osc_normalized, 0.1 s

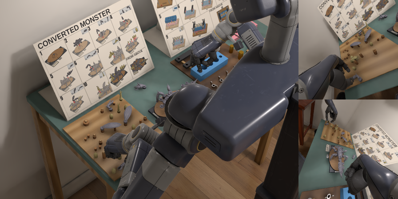R 428 -223 118, 0 2 -100, 49 87 2, 0, tips 21 44 81, 18 48 125, 6 43 74, -10 40 67, -23 38 60. L 349 212 55, 0 0 -100, -99 -12 0, 8, tips 15 -30 124, 15 -64 125, 7 -43 74, -10 -40 66, -21 -39 59. Base. Camera -402 787 1345, 50 -46 -73, -66 -75 1

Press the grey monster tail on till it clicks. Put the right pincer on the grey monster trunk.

[0.000, -0.004, 0.001, -0.005, 0.004, -0.005, 1.00, 0.000, 0.000, 0.000, 0.000, 0.000, 0.000, 0.000, 0.000, 0.000, 0.000, 0.000, 0.000, 0.000, 0.000, 0.000, 0.000, 0.001, -0.006, -0.006, -0.001, 0.000, 0.81, 0.000, 0.000, 0.000, 0.000, 0.000, 0.000, 0.000, 0.000, 0.000, 0.000, 0.000, 0.000, 0.000, 0.000, 0.000, 0.000, 0.000, 0.000]
